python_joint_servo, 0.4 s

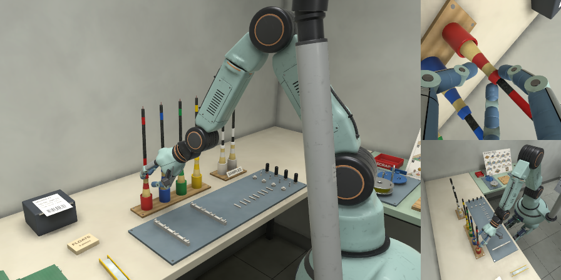R joints -18 16 127 6 -24 -8, 520 170 120, 73 22 -64, 62 18 77, 27, tips 0 -27 146, 15 11 151, -15 11 151. Torso joints 161. Base. Camera -342 762 603, 67 -67 -33, -71 -71 1
arm.servo_j([-0.306, 0.285, 2.212, 0.109, -0.418, -0.139])
arm.gripper.move(0.027)
arm.move_thumb(0.000, -0.027, 0.146)
arm.move_index(0.015, 0.011, 0.151)
arm.move_middle(-0.015, 0.011, 0.151)
torso.move(0.161)
base.move(0.000, 0.000, 0.000)

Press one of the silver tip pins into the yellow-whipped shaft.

arm.servo_j([-0.308, 0.242, 2.269, 0.109, -0.431, -0.138])
arm.gripper.move(0.044)
arm.move_thumb(0.000, -0.030, 0.146)
arm.move_index(0.025, 0.015, 0.147)
arm.move_middle(-0.025, 0.015, 0.147)
